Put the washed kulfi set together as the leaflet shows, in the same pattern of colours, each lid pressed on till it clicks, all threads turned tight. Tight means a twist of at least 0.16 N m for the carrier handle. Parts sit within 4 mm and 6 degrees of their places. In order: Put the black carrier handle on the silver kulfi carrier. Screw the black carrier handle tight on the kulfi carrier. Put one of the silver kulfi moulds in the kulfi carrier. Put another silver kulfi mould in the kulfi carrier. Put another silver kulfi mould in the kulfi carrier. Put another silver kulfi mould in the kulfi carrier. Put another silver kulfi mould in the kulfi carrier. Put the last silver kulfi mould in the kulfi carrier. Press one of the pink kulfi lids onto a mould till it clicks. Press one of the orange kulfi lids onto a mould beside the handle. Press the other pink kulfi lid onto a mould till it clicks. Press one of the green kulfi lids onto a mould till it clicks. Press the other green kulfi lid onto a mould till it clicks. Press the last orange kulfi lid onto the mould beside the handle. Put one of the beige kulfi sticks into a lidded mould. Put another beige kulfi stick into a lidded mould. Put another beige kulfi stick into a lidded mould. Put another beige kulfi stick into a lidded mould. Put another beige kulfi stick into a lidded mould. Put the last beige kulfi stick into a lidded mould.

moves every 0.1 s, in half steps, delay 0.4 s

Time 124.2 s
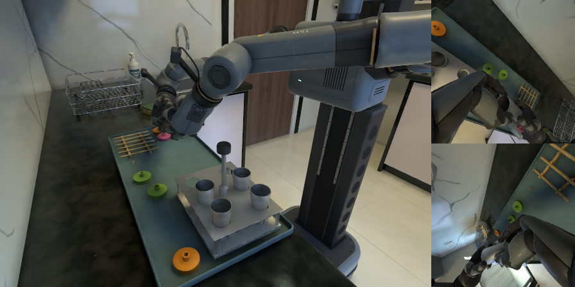C529 R463566410546475415465583457022t517527624i525565624m506567625r486542557e502557537 L472561393457528586531415543034t517480624i526430625m506429625r487460561e590512346

R481506556526492526500r500499506e498446528 L515490473475506493500t501485497i500507499r500499499e502472506
R489502562544488544500t500498500r500499505 L514492471459510489500r500499499e494454516
R497498563552486552500r500500504 L516494468450512485500t501485497i499508498m500509497r500499499
R504498563557484552500 L518498468447514484500t501484497r500499499
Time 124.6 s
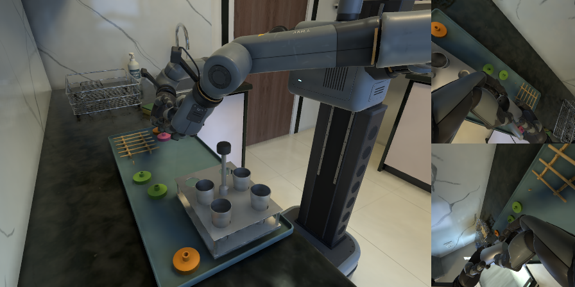C529 R462567412546476414464583458033t517522624i526571624m506572625r487541558e503556538 L472561392457529585531416544033t517480624i526430625m506429625r487459558e590511346

R506498563557484552500 L516502468445514483500
R507502560555484553500 L514506469445512483500
R511504559555484553500 L513508471446512484500
R513506559556486550500 L513512473446512484500e477470529
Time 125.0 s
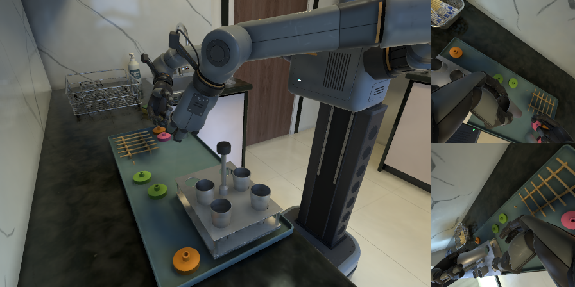C529 R460569423553507416448581474044t517516624i526577624m506577625r487540565e503541544 L475560386464549579529425560033t517479624i526430625m506429625r487458557e590504348

R514508556556486550500 L514516477446514484500e474472532
R516512554555484553500 L515518479446514484500e472478533
R517520551554484551500 L511524482449512483500e466486535
R517526545551486548500 L506526486454510486500
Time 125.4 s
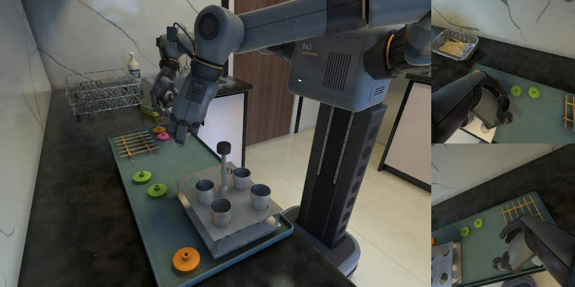C529 R461571440546566440418557499044t517516624i526577624m506577625r487540566e505525548 L480562377480584551529455584033t516480624i526430625m506429625r486457556e586497354

R513530530540490536500 L502528493469506492500
R508530514526492524500 L500524500484504496500
R505520503514496513500 L502516499493502498500
R504508499 L502506499
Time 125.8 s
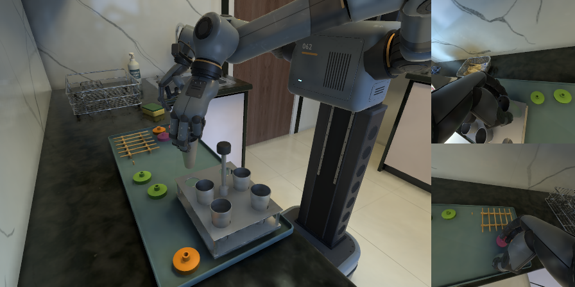C529 R463574454518596479402520506044t517516624i526577624m506577625r487540566e507520550 L483567371495599516534487593033t516480624i526430625m506429625r486457556e580492361

hold
hold
R502522499500498500500t500504500i500498501m500496500 L499520502504500499500
R501542498t500506500i500496501m500494500 L499540502506500500500
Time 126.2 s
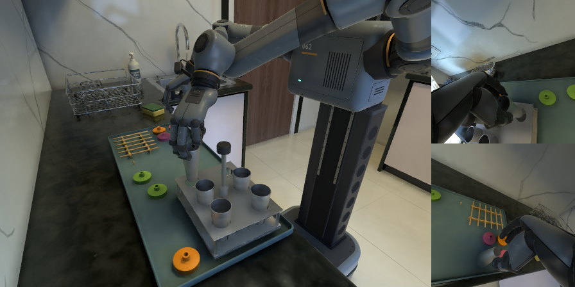C529 R464580459499600501400499503044t517516624i526577624m506577625r487540566e505525548 L484572370499600500538500593033t516480624i526430625m506429625r486457556e576493364

R501542496i500495500 L498548501
R501530498t500505500i499494500m500494500 L498544501
R502516501t500504500i499493500m500494500 L501536502
Rt500504500m500494500 L502528501e492508502
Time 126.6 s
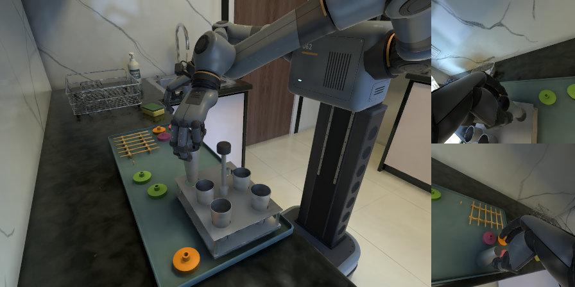C529 R464582459499600501400499502043t517517624i526577625m506576625r487540566e505526548 L484573370500600501537500593033t516480624i526430625m506429625r486457556e575494364

Rt500505500i499493500m500494500 L502520499
Rt500505500i499493500m500494500 L500514500
Rt500500499i499493499m500499499
Rt500504499i500497499m500497499
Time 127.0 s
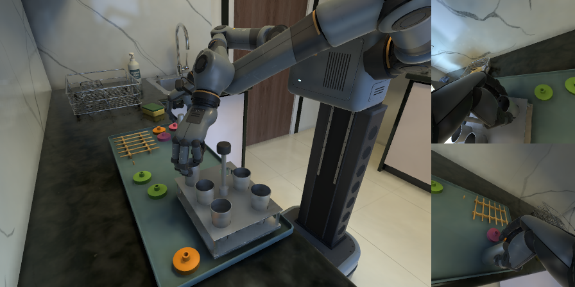C529 R464589458499600501400499502030t517523624i526570625m506569625r487540566e504530547 L483583370499600502537498593033t516480624i526430625m506429625r486457556e573499363

R500500500t501511497i500496498m500495497r500500498
Rt502517496i500495498m500493498r500500497
Rt502513497m500495498
Rt501512497r500500497 Lt503484496
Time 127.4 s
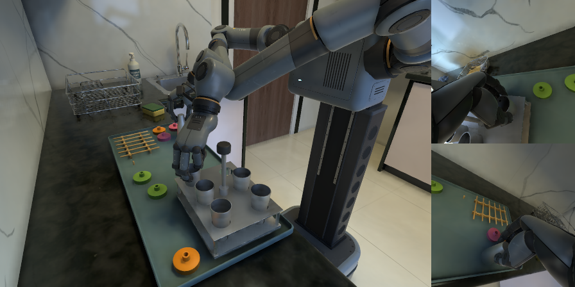C529 R464589458499600501400499502022t516525624i525563626m506564625r487540566e504530547 L483586370499600502537498593033t516480624i526430625m506429625r486457556e572499363

R499498498m500494497r500500497
R498498499t501512497
Ri499493498m500494498r500500497
Rt501513497
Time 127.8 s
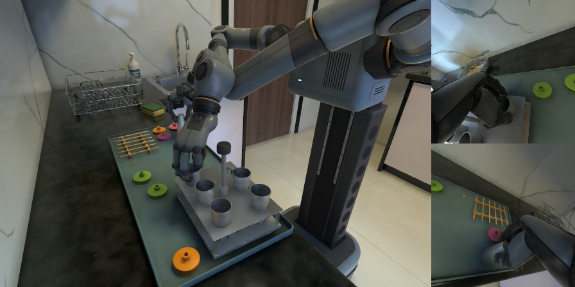C529 R464589458499600501400499502020t517527623i525563625m506564625r487540564e504530547 L483586370499600502537498593033t516480624i526430625m506429625r486457556e572499363

Rr500501497
Rm500493498
R502490499498500499500t501514496r500501498 Lt500492499i500504499m500504499
R501474498494502493500m500493497r500501498 Lt499500500i500501500m500501500
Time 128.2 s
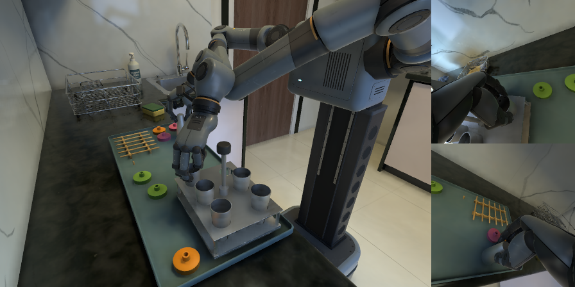C529 R464589458499600501400499502020t517527623i525563625m506563624r487540561e504530547 L483586370499600502537498593033t517480623i526430625m506430624r486457556e572499363

R497464488482504482500 L502498499t500501500i500499500m500499500
R492462471468508470500i499492498r500501499 Lt500501500i500498500m500498500
R490464459457512460500t501515496 Lt501501500i500497500m500497500
R490468451452512456500t501516496m500492497 Lt501502500i500497500m500497500
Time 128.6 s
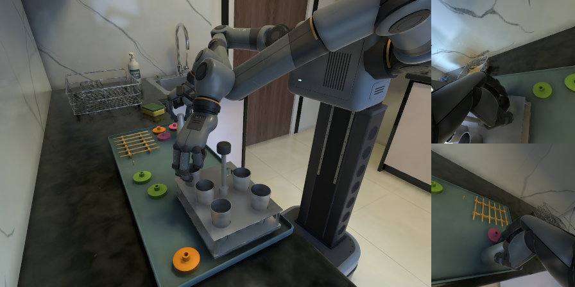C529 R464588458499600500400499502020t517527623i525563625m506563625r487541558e504530548 L483586370499600502537498593033t517480623i526430625m506429625r486457556e572499363

R489474449452512456500 L498486501502500499500t500508500i501491500m500491500r500501504
R491480446454514455500 L500460500504498501500t499507500i501491500r500501505
R493482446454514455500 L500444500523494508500t499504500r500501505
R495484445452512456500e489530491 L499444504548488515500r500501505
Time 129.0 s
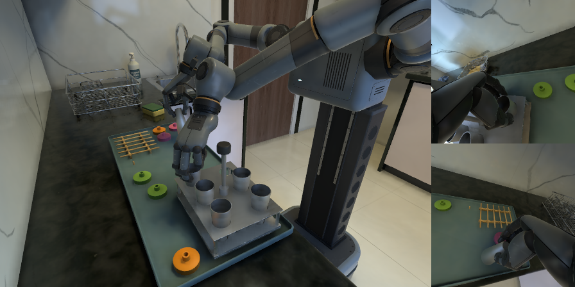C529 R464580452519596479402520506020t517527623i525563625m506563625r486542556e506524549 L484586370499600502537498593038t517482624i526428625m506427625r486457556e572499363

R494486443452512456500 L498448509566484520500r500501505e559500454
R495488441452514456500 L496450514573482523500r500501504
R498492442454514455500 L492454521574480525500r500501503
R498492442454514455500 L489458528576480524500
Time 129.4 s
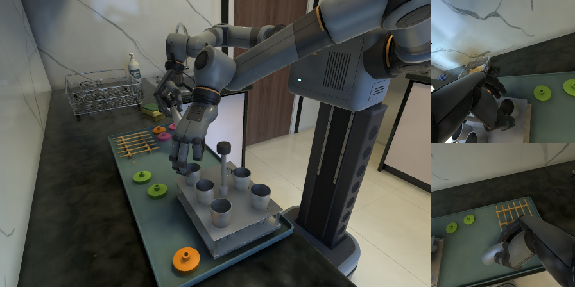C529 R462575439544571445415553501020t517527623i525563625m506563625r486543556e504528547 L483579371497599510536492593053t517489624i527419625m506419625r487458561e576497361

R500492442454512457500 L489464532573482523500r500500501
R504494443455512459500 L487472535573482523500e535540471
R508494450462512463500 L486482537564484521500e525538478
R508496464471508473500 L485494534546488516500e511534487
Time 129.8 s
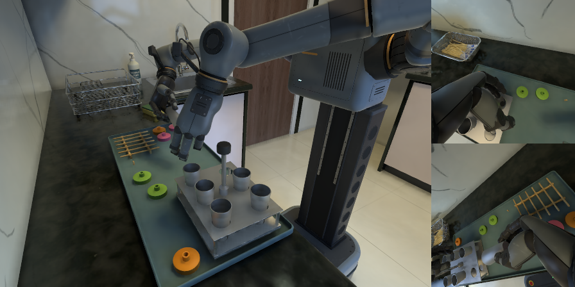C529 R462571425555529421437576484020t517527623i525563625m506563625r486543556e502539544 L481567375477580556528451582053t517488624i527418625m506418625r487460566e589499351

R507496479483504484500 L490502524527494509500e502524493
R502500493491502492500
L499500504502498501500
hold
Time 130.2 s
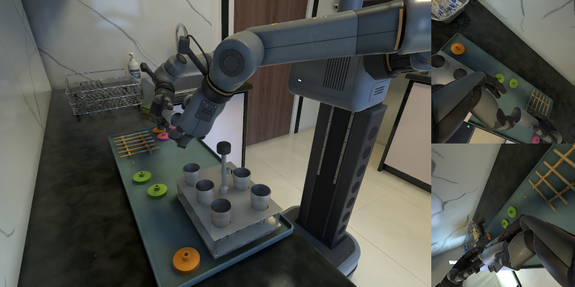C529 R463568413549486414459584463020t517527623i525563625m506563625r486543556e502554538 L478560384457537582530420552053t517488624i527418625m506418625r487460567e596507344

R502498499
hold
L494504508t500495500i500505500m500505500
L484512525498500499500
